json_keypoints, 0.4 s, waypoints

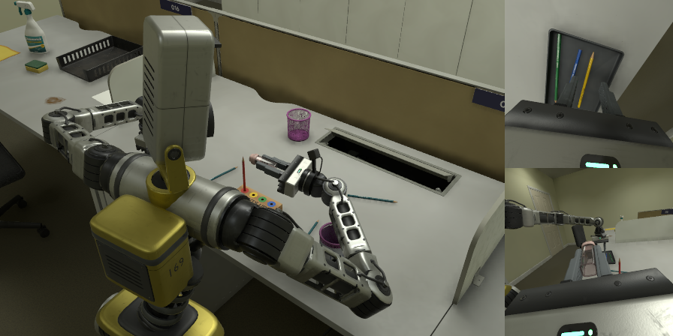R 385 -3 254, -5 99 13, 100 4 9, 21. L 420 447 72, -1 -2 -100, -100 0 1, 40. Base. Camera -544 -606 1053, 66 46 -59, 54 -84 -4
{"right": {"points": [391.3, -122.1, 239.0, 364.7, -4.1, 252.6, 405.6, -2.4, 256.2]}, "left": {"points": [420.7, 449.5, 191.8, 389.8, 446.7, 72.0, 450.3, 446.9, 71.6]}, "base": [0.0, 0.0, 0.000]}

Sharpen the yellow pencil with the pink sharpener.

{"right": {"points": [391.2, -122.2, 239.3, 369.0, -4.0, 253.2, 401.1, -2.7, 256.1]}, "left": {"points": [420.9, 451.1, 190.8, 390.4, 450.9, 70.9, 450.8, 449.6, 70.8]}}
